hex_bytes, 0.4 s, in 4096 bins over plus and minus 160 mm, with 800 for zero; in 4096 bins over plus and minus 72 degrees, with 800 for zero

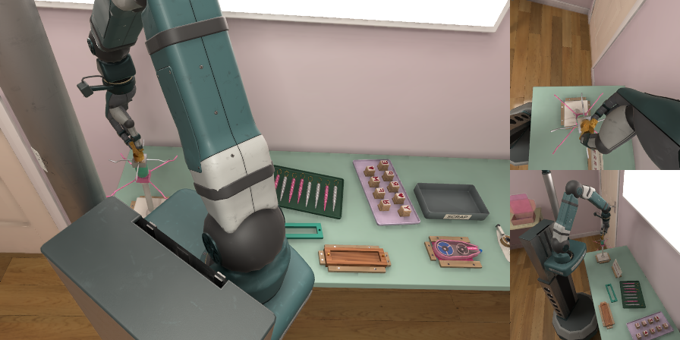R -246 588 631, 43 80 -42, -57 60 56, 16, tips 16 25 124, 15 68 125, 6 44 68. Base. Camera 872, 4 72 69, 100 -6 0

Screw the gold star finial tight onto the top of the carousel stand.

7F080080D8008B58EEFD48008008008008008008018007D7800800800
